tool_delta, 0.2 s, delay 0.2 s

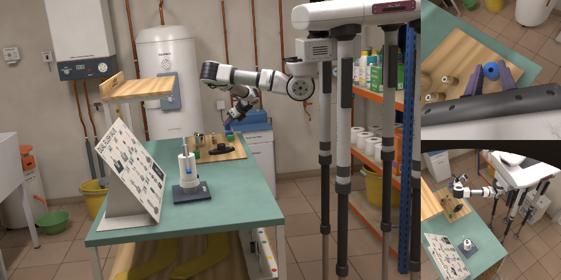R 40 497 2015, -59 66 47, 63 0 78, 29. Base. Camera 572, -3 28 96, 100 10 0

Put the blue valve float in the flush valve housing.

R508497492500500500496 B500500500
